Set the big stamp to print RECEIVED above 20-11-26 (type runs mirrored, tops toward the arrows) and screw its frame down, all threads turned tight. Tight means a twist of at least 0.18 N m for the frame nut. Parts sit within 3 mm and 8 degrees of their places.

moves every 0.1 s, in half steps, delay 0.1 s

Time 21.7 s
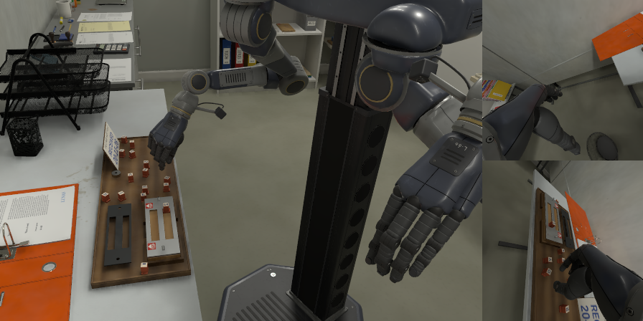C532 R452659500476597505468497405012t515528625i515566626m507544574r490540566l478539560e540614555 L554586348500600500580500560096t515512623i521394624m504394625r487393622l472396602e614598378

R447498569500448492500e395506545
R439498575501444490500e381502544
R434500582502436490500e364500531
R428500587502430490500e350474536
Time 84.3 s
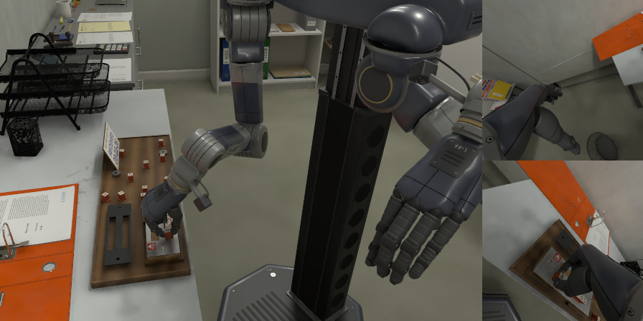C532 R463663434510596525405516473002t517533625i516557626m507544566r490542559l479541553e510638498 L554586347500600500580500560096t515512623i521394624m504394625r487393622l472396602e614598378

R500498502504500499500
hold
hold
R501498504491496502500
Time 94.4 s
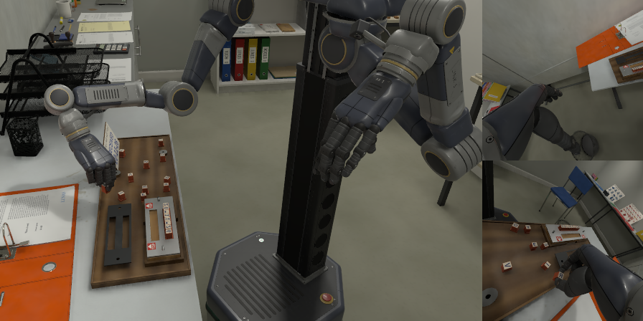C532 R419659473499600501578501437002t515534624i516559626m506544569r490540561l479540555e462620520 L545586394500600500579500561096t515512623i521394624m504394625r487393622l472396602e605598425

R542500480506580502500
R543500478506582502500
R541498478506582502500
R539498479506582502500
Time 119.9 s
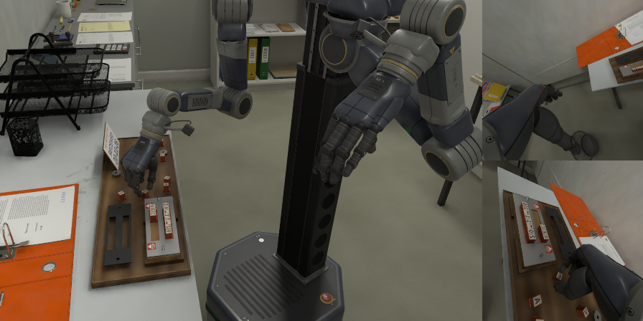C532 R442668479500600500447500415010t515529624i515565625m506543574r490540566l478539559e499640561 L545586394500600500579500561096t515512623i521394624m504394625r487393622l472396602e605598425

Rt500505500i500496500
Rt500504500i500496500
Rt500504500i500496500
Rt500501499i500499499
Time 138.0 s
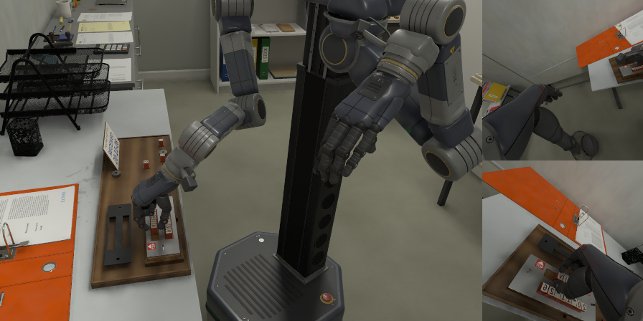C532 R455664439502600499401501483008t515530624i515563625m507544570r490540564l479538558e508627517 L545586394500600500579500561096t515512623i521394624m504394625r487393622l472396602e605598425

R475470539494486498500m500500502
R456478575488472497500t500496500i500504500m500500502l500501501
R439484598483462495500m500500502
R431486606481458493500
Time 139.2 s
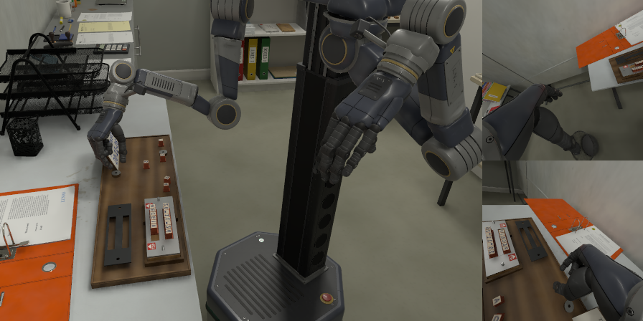C532 R420653492528594481441501419014t515527625i515567625m507544574r490540566l478539559e488635532 L545586394500600500579500561096t515512623i521394624m504394625r487393622l472396602e605598425

R449488578495468488500
R465492555498478493500
R475494541497484495500
R474494537497486495500e452494548
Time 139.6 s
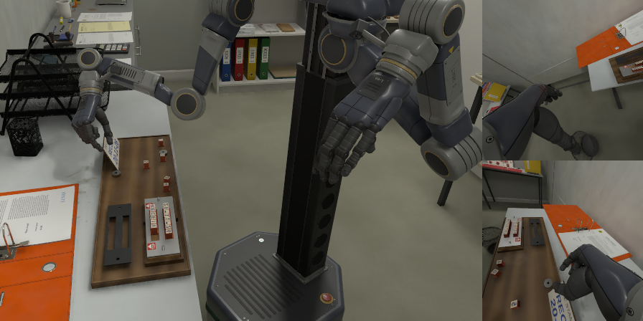C532 R409650508541590484463500407014t515527625i515567625m507544574r490540566l478539559e466627529 L545586394500600500579500561096t515512623i521394624m504394625r487393622l472396602e605598425

R474494537500484494500e454504581
R474498545498482491500e451498595
R468496550496480491500e444482595
R463496554498478491500e437464591
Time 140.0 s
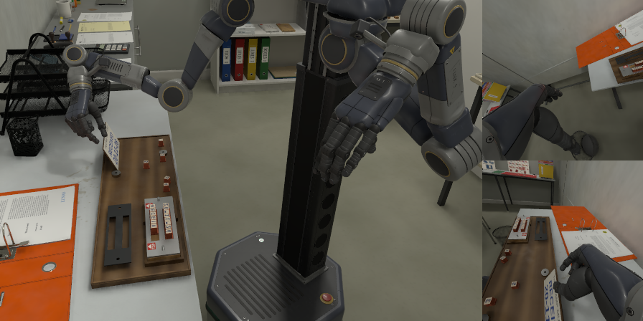C532 R403649517547587488475500403014t515527625i515567625m507544574r490540566l478539559e455626543 L545586394500600500579500561096t515512623i521394624m504394625r487393622l472396602e605598425

R463500556498478491500e437452577
R467520547498482491500e447452552
R475542533500488494500e459458529
R487548517501494498500
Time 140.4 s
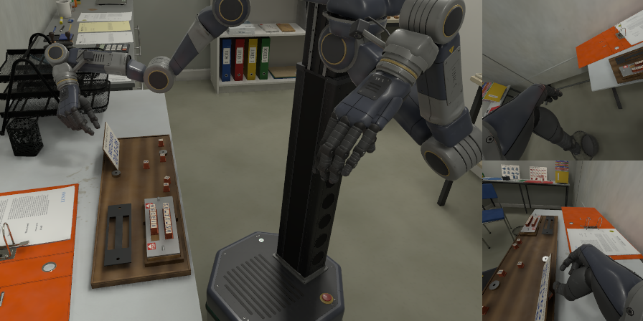C532 R395650528555584495491500400014t515527625i515567625m507544574r490540566l478539559e442617560 L545586394500600500579500561096t515512623i521394624m504394625r487393622l472396602e605598425

R495538505
R499520502
R502506501
hold
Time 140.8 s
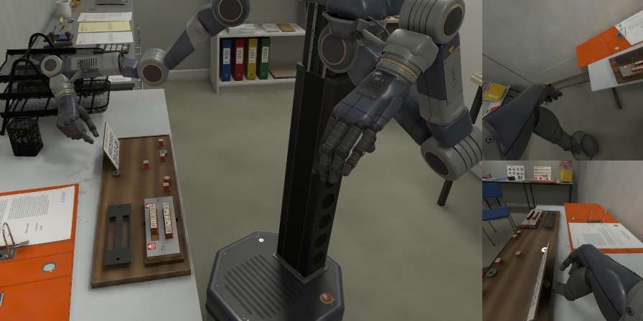C532 R393658530556583496494500400014t515527625i515567625m507544574r490540566l478539559e439613561 L545586394500600500579500561096t515512623i521394624m504394625r487393622l472396602e605598425

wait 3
R502498501
hold
R502498501
hold
hold
R512512503
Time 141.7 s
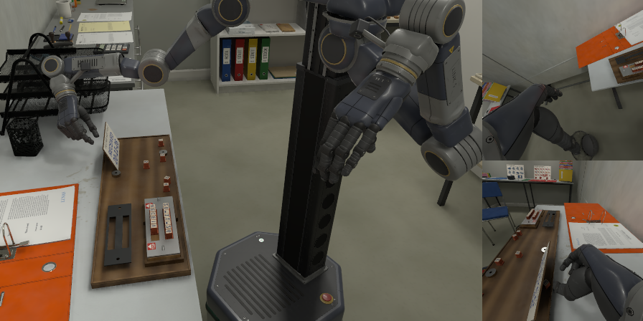C532 R393658530556583496494500400014t515527625i515567625m507544574r490540566l478539559e439613561 L545586394500600500579500561096t515512623i521394624m504394625r487393622l472396602e605598425

R523526506
R529532508
R531534508
R529534508
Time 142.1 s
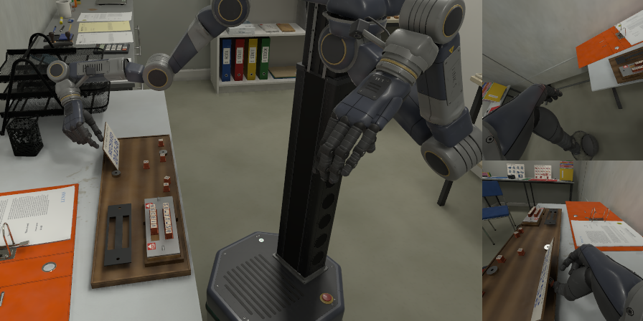C532 R397663531556583496494500400014t515527625i515567625m507544574r490540566l478539559e443618561 L545586394500600500579500561096t515512623i521394624m504394625r487393622l472396602e605598425

R525530507t500506500i500497500
R515516504t500507500i500496500
Ri500496500
Rt500505500i500496500
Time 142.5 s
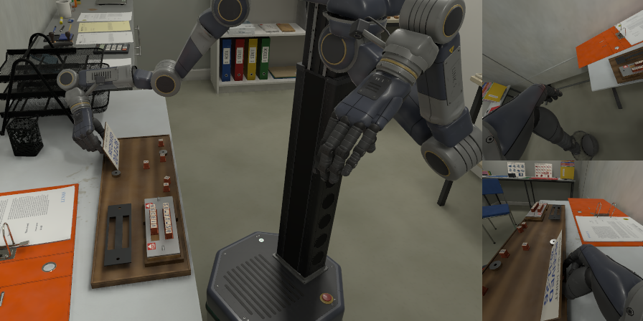C532 R402669532556583496493500400009t515531625i515565625m507544574r490540566l478539559e448622562 L545586394500600500579500561096t515512623i521394624m504394625r487393622l472396602e605598425

Rt500505500i500496500
R502500501t500505500i500495500
Rt500501499i500499499
Rt501505498i501495498m500500499r500501499l501500499
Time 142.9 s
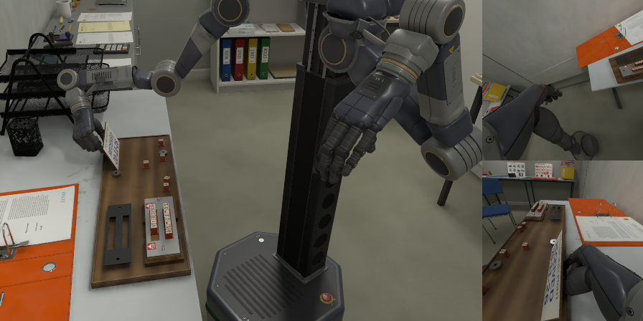C532 R402669532556583496494500400003t515535625i515562626m507544574r490540566l478539559e448622562 L545586394500600500579500561096t515512623i521394624m504394625r487393622l472396602e605598425

R500496500t500506498i501495498m500500497r500500497l501500497
R498484501
R494468500m500500497r500500497
R486454498m500500497r500500497l500500498
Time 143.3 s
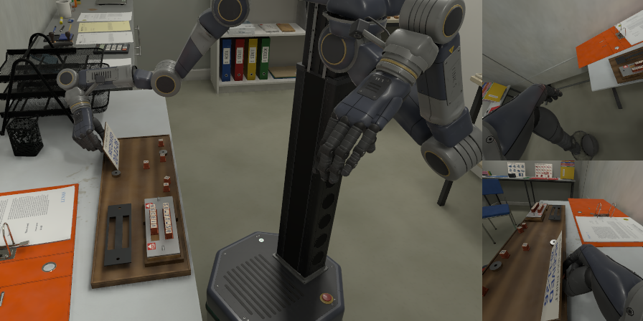C532 R402668532556583497494500400002t515536624i516561625m507544571r490540563l479539557e447622562 L545586394500600500579500561096t515512623i521394624m504394625r487393622l472396602e605598425

R480446497m500500497
R478442496t502505499m500500497r500501498l500501498
R481440495
R491440494498494499500e479478509
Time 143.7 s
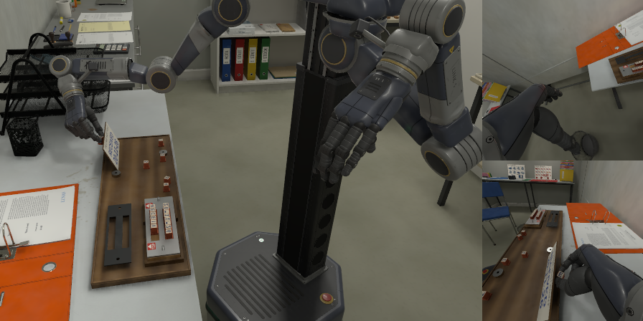C532 R398657531555583497494500400002t515536624i516561625m507544568r490540561l479540555e443618561 L545586394500600500579500561096t515512623i521394624m504394625r487393622l472396602e605598425

R505448489498486499500t501505498r500501499e484478531
R530472473500464500500e481472534
R549494453500442500500e473464518
R560506443501430498500e466456497
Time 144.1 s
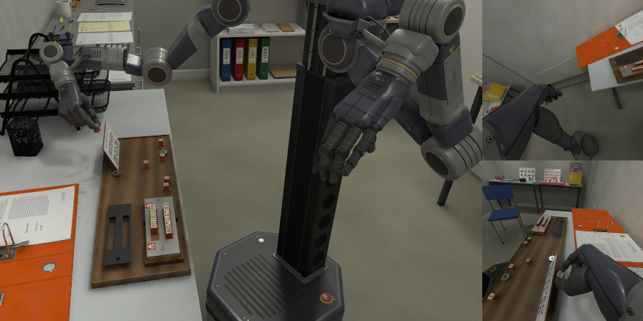C532 R399647528555583504508500400002t515536624i516561625m507544567r490541560l479540554e439613566 L545586394500600500579500561096t515512623i521394624m504394625r487393622l472396602e605598425

R563510440501426498500e462452480
R565508440498424499500e463450461
R565508440498424499500e467450444
R567508441498424499500e473452431
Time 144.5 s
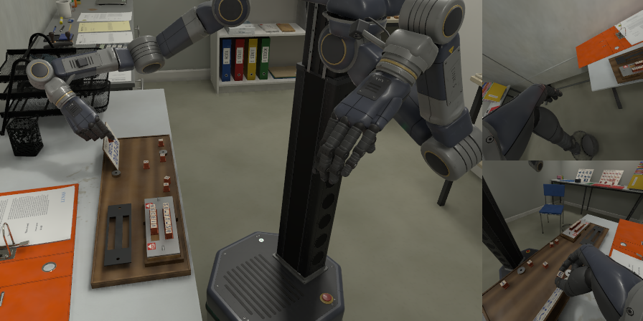C532 R412648516545583534560500420002t515536624i516561625m507544567r490541560l479540554e432603562 L545586394500600500579500561096t515512623i521394624m504394625r487393622l472396602e605598425

R566512445498428499500e483460423
R553530456498442499500e499482423
R537552468500458500500
R521566485500478500500
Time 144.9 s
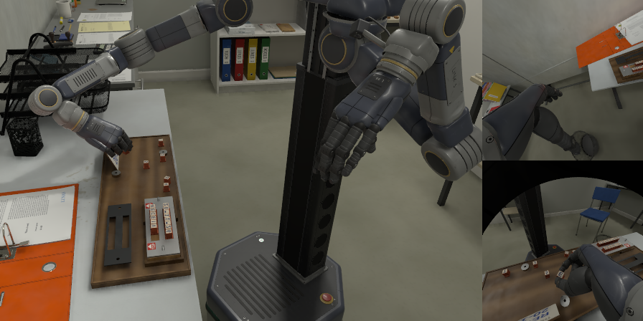C532 R424652505522583551592500461002t515536624i516561625m507544567r490541560l479540554e428596547 L545586394500600500579500561096t515512623i521394624m504394625r487393622l472396602e605598425

R507568498
R501558504
R501540502
R501520502
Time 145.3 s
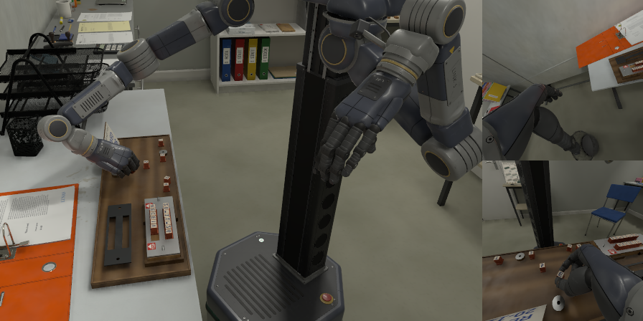C532 R427667503517583554595500470002t515536624i516561625m507544567r490541559l479540554e433600537 L545586394500600500579500561096t515512623i521394624m504394625r487393622l472396602e605598425

hold
R499500502
hold
hold
Rt500503499i500496499
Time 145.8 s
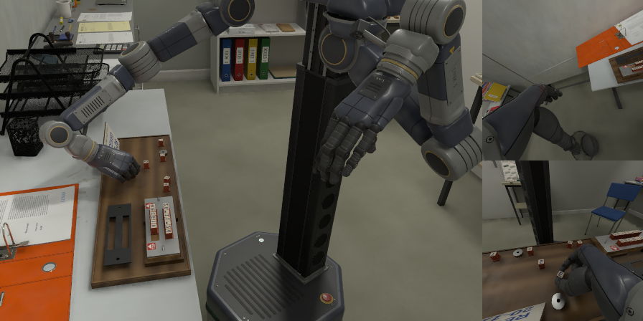C532 R427669502517583553595500470002t515536624i516561625m507544567r490541560l479540554e434601536 L545586394500600500579500561096t515512623i521394624m504394625r487393622l472396602e605598425

Rt500501500i500499500
R501498502t500499500i500501500
Rt500498500i500502500
Rt500497500i500503500
Ri500503500
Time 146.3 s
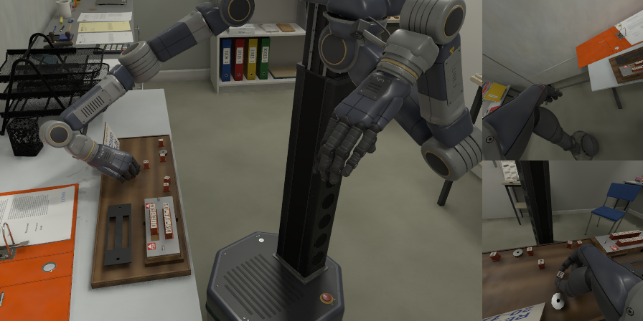C532 R427669502517583553595500470004t515534624i516563625m507544567r490541559l479540554e434601536 L545586394500600500579500561096t515512623i521394624m504394625r487393622l472396602e605598425

Rt500496500i500502500m500500502r500500502l500500501
Rt500496500m500499503l500500502
R501496502m500499504
R501482498m499499504r500500502l500500502
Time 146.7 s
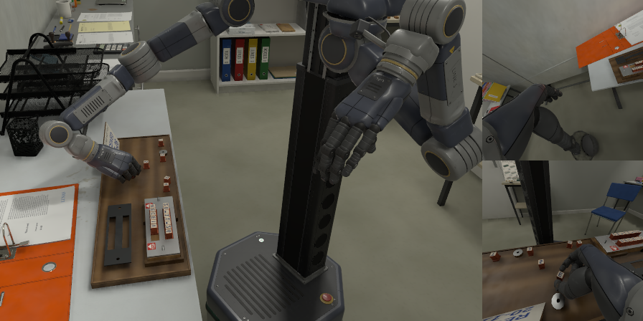C532 R427669502517583553595500470009t515530624i516566625m507544569r490541561l478540555e434601536 L545586394500600500579500561096t515512623i521394624m504394625r487393622l472396602e605598425

R497468495498502499500t500499500r500500502
R497456497496516501500m500500502r500500502l500500502
R497450503493536504500m500501502r500500502e478494575
R498464508488556507500r500500502e487508606
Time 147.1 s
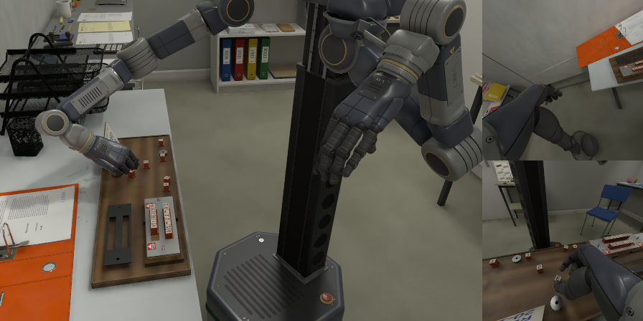C532 R426662501520584550592500461010t515529624i516566625m506543573r490541563l478540557e432599540 L545586394500600500579500561096t515512623i521394624m504394625r487393622l472396602e605598425

R497484510485570509500l500500501e508530622
R497494510485576511500r500499501e528542623
R498496508488578513500r500499501e546546617
R500498508490576514500l501499501e561548607
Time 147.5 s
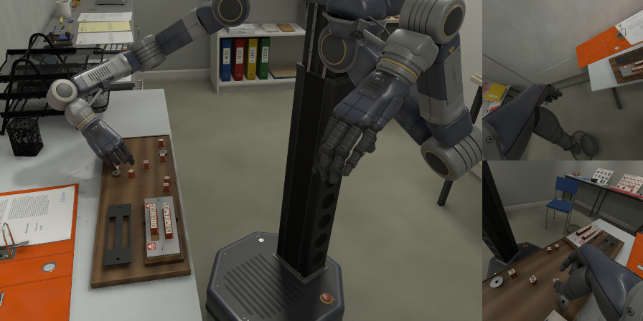C532 R426658502534591526560501420011t515529624i516566625m506544574r490541565l478540558e433604566 L545586394500600500579500561096t515512623i521394624m504394625r487393622l472396602e605598425

R502498507492576516500e575548594
R504496507495576517500
R505496505497576518500
R505498503499576518500
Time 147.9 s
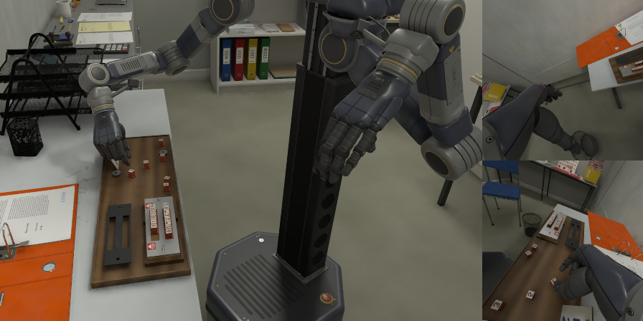C532 R426658502530595502506501400011t515529624i516566625m506544574r490540566l479539559e449615587 L545586394500600500579500561096t515512623i521394624m504394625r487393622l472396602e605598425

R505496503504576517500e588540529
R506496502506576518500
R504498499508574517500
R504496499512574516500
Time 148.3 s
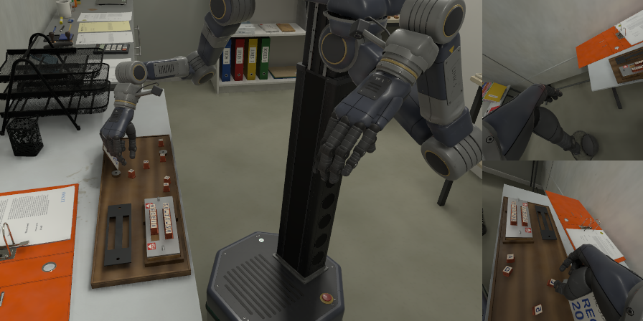C532 R426658502514599492450500414011t515529624i516566625m506544574r490540566l479539559e469625594 L545586394500600500579500561096t515512623i521394624m504394625r487393622l472396602e605598425

R502498501515576514500
R500498500515578512500
R501498498516576508500
R504500499517564505500
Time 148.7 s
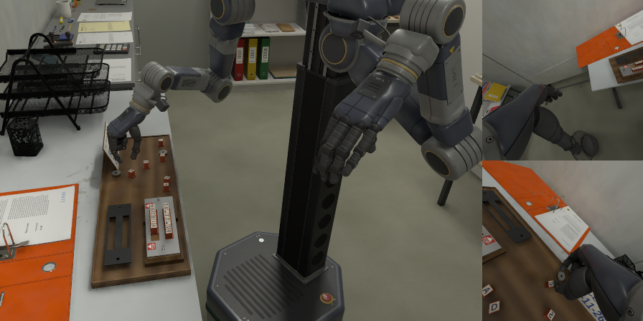C532 R426657501501600497411499455011t515529624i516566625m506544574r490540566l479539559e483634581 L545586394500600500579500561096t515512623i521394624m504394625r487393622l472396602e605598425

R505506503516550502500e475506452
R503506505514546502500
R499504504515550500500
R500504500515556498500
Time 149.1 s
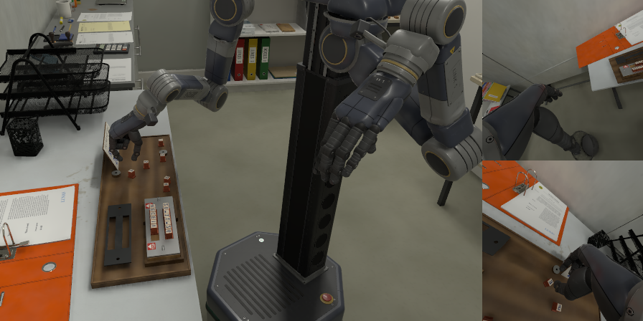C532 R426657502500600507400500494011t515529624i516566625m506544574r490540566l479539559e480637569 L545586394500600500579500561096t515512623i521394624m504394625r487393622l472396602e605598425

R499504498515556500500
R501506498511544499500
R501508502507530498500e486494467
R499508502504522499500e520508464
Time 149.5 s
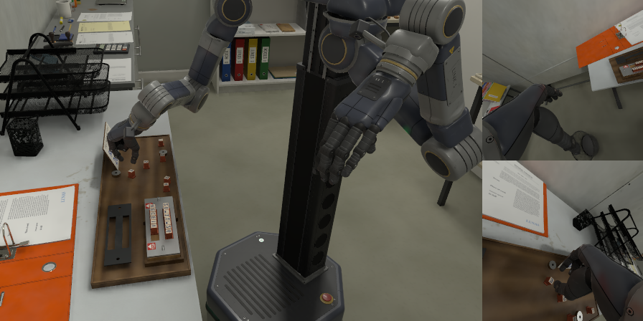C532 R426658501505599516405500531011t515529624i516566625m506544574r490540566l479539559e466633558 L545586394500600500579500561096t515512623i521394624m504394625r487393622l472396602e605598425

R499510502504520499500e549518455
R503514505505520497500e556516453
R504524509505516497500e542510472
R503532511
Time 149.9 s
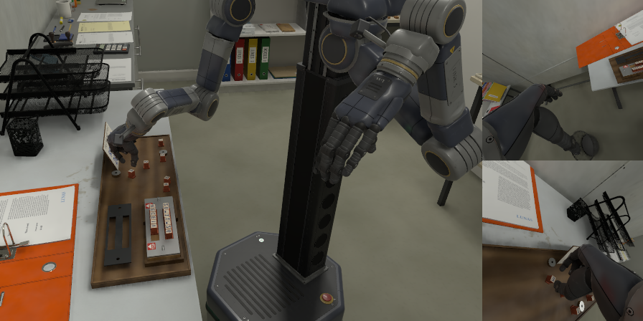C532 R426661502509598518411500545011t515529624i516566625m506544574r490540566l479539559e474636549 L545586394500600500579500561096t515512623i521394624m504394625r487393622l472396602e605598425

R502522509500502500500
R501508504
hold
hold
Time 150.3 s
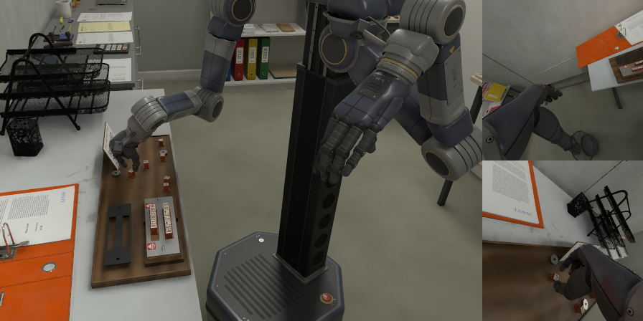C532 R427665503510598519412500547011t515529624i516566625m506544574r490540566l479539559e477637549 L545586394500600500579500561096t515512623i521394624m504394625r487393622l472396602e605598425

R504514501498494499500
R506528500498488499500t501503500i500497500
R504520501499490502500t501504500i500496500
Rt500504500i500496500
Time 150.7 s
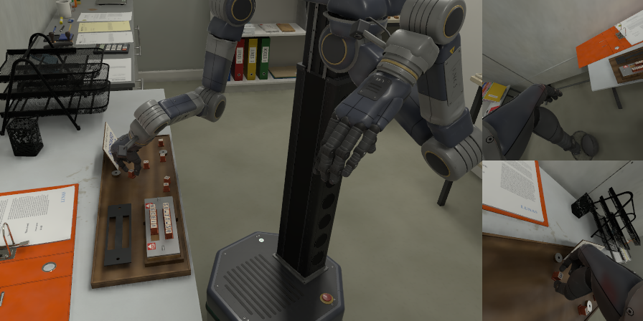C532 R427669502509598519409501542009t515530624i516565625m506544574r490540566l479539559e479637550 L545586394500600500579500561096t515512623i521394624m504394625r487393622l472396602e605598425

Rt500504500i500495500
Rt500503500i500495500
Rt500503500i500495500
Rt500501500i500498500
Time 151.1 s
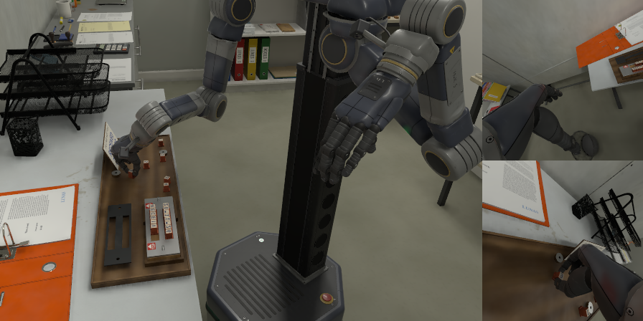C532 R427669502508598519409500541003t515534624i516560626m506544574r490540566l479539559e480638551 L545586394500600500579500561096t515512623i521394624m504394625r487393622l472396602e605598425

Rt500505498i501495498m500500498r500500498l500500499
R501498502m500500497r500500497l500500497
R500484500t500507498i501493498
R499464498m500500497r500500497
R497448495m500500497r500500497l501501498
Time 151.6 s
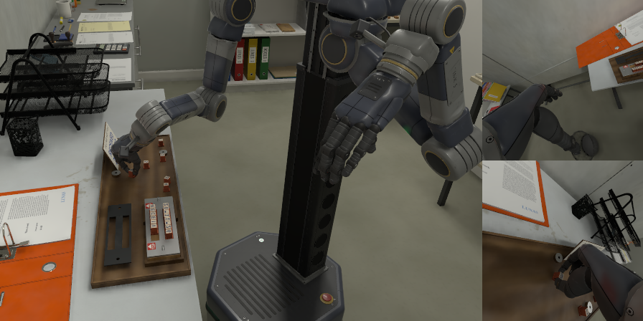C532 R427668502508598519409500541002t515534624i516559625m506544571r490540563l479539557e479637551 L545586394500600500579500561096t515512623i521394624m504394625r487393622l472396602e605598425

R497442487501498498500t501506499m500500497l501501498e486492467
R510454461499490498500e502494451
R528472433497482495500m500500497r500501498l500501498e508492444
R540486409498476493500e498486444
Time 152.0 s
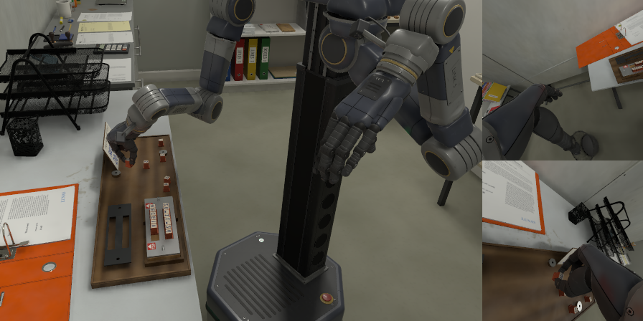C532 R428657497509598518408501538002t515534624i516559626m506544568r490540561l479540555e477636544 L545586394500600500579500561096t515512623i521394624m504394625r487393622l472396602e605598425

R548496395498470493500
R550500389498468493500
R550498389498468491500
R550498389498468491500
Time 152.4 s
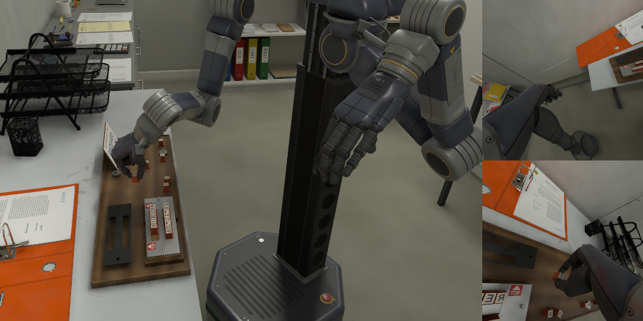C532 R438655475510598519402506518002t515534624i516559626m506544566r490541559l479541553e476632531 L545586394500600500579500561096t515512623i521394624m504394625r487393622l472396602e605598425

R550500387498468491500
R550500387498468491500
R547500390498470491500
R541508405498474491500
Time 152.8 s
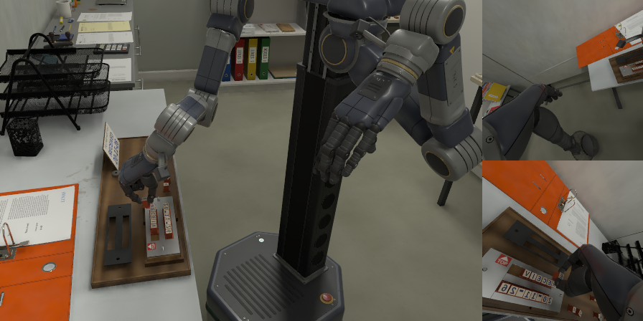C532 R449655450511597522401513494002t515534624i516559626m506544566r490541559l479541553e476623515 L545586394500600500579500561096t515512623i521394624m504394625r487393622l472396602e605598425

R531518428498478493500
R515528465
R502532499498496499500
R497522510
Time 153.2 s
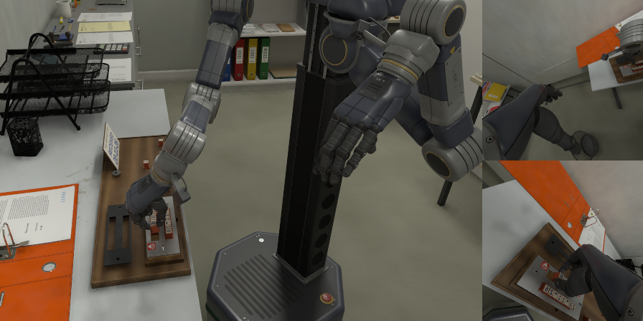C532 R456659433512596524404517479002t515534624i516559626m506544566r490541559l479541553e478616505 L545586394500600500579500561096t515512623i521394624m504394625r487393622l472396602e605598425

hold
hold
hold
hold
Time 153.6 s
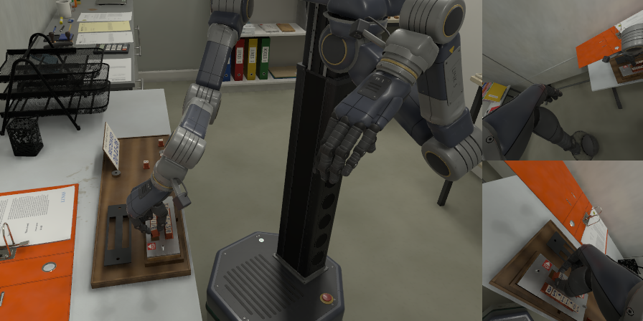C532 R456662434512596524404517478002t515534624i516559626m506544566r490541559l479541553e478617507 L545586394500600500579500561096t515512623i521394624m504394625r487393622l472396602e605598425

hold
R499500504
hold
R499498504
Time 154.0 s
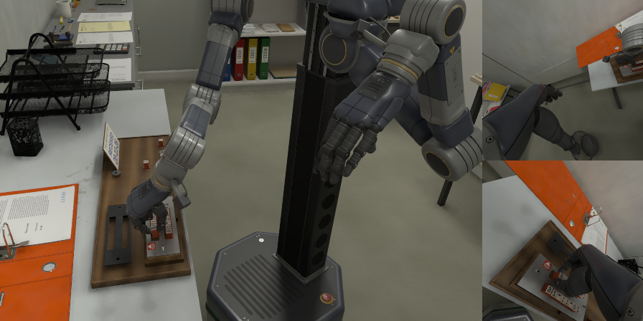C532 R456662434512596524404517478002t515534624i516559626m506544566r490541559l479541553e478617507 L545586394500600500579500561096t515512623i521394624m504394625r487393622l472396602e605598425

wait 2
R499500502499504502500
R500502500499508502500
R498502499
R496502501
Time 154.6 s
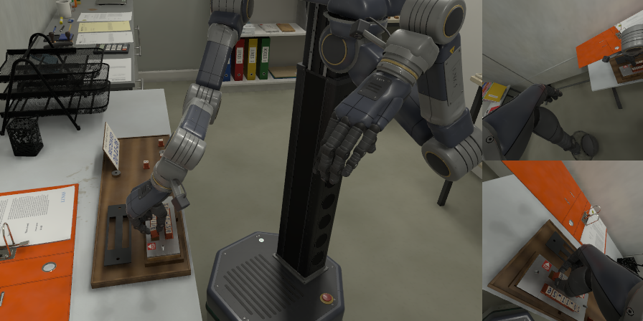C532 R455662434512596523403516481002t515534624i516559626m506544566r490541559l479541553e478617506 L545586394500600500579500561096t515512623i521394624m504394625r487393622l472396602e605598425

R497502503499500502500
R501502504498500506500
R504504507497500512500
R503502511496500514500
